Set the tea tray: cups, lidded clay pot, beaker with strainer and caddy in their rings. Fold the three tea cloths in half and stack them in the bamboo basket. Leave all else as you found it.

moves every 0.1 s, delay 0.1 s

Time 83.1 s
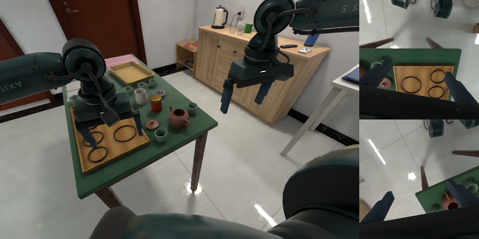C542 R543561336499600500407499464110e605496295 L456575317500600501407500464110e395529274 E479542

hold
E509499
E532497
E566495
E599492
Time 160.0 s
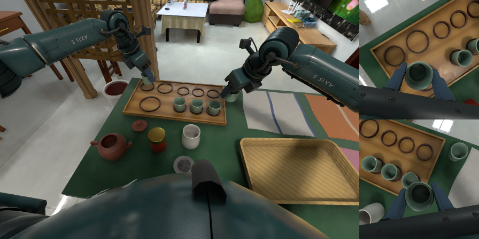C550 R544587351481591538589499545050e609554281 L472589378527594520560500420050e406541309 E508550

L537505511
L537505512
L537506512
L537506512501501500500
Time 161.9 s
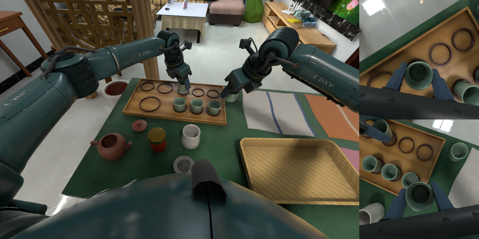C550 R544587351481591538589499545050e609554281 L506604386527594520559500420050e441549318 E508550

L501505500
L501506500
L500506500
L500505500
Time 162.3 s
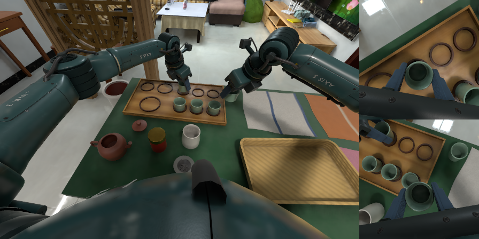C550 R544587351481591538589499545050e609554281 L506606386527594520559500420050e442549318 E508550

L500505500
L500505500
L500504500
L500503500
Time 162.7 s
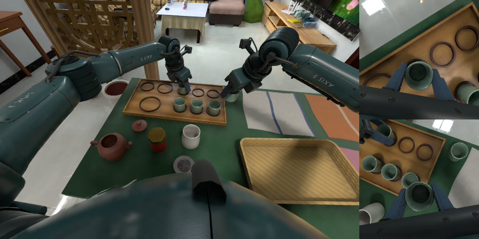C550 R544587351481591538589499545050e609554281 L506609386527594520559500420050e442550318 E508550

hold
hold
L500501500500500500515
hold
hold
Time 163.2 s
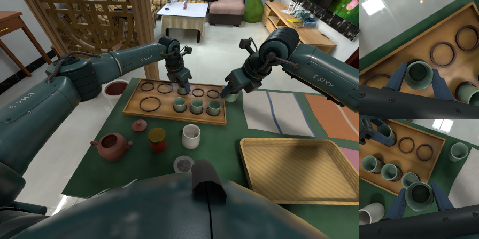C550 R544587351481591538589499545050e609554281 L506609386528594520559500420052e442551318 E508550

hold
hold
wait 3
R499500502 L500497500
R498500504500499500500 L500493500
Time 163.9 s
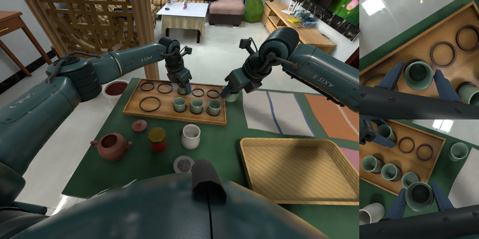C550 R544587351481591538589499545050e609554281 L506609386527594520559500420065e442551318 E508550

R496501508500498500500 L499487500
R495501512500498500500 L499482500
R494501516500497500500 L500477500
R493501518500497500500 L500473500
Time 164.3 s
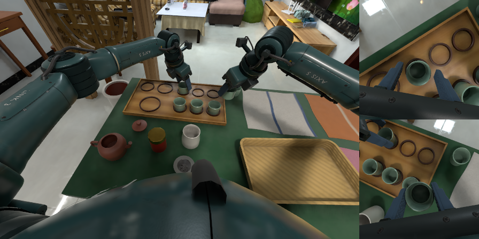C550 R542587355480591537588499548050e607554283 L506603386527594521559500420065e441549318 E508550

R492502518500496500500 L498472498499500500500
R492502518500496500500 L494472495499501500500
R492502518500497500500 L486478489499503501500
R492502518500497500500 L477485483499505503500
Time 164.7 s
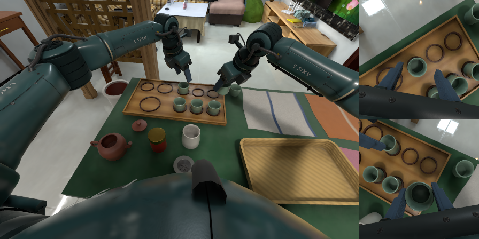C550 R539588363478591536585500552050e601554288 L504591385528594520559500419065e439543319 E508550

R492502518500496500500 L471493478498507503500
R493501518501497500500 L469496476498508503500
R492502518501497500500 L468498475497508503500
R491503516500497500500 L469498475497507504500
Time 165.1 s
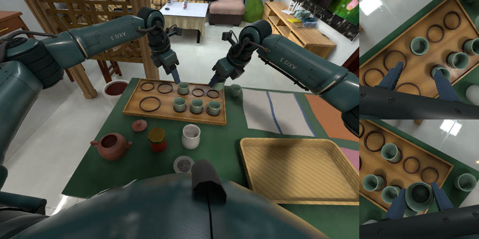C550 R536589370477591535583500556050e595553292 L492588375525596516550501414065e425541317 E508550

R490504514 L468499475498507504500
R490504513500499500500 L468499475498508503500
R490504512 L468499476497508503500
R490505511500499500500 L468498476497508504500e472495486
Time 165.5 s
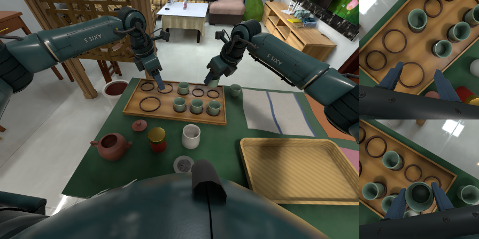C550 R532590376476591534581500559050e588553296 L479587365522597511541501409065e411540312 E508550

R489505509 L469498475498508504500e472495484
R489505507 L470499473498507503500e473497482
R489506507501500500500 L473499471498507503500
R490506508 L476500469498508504500
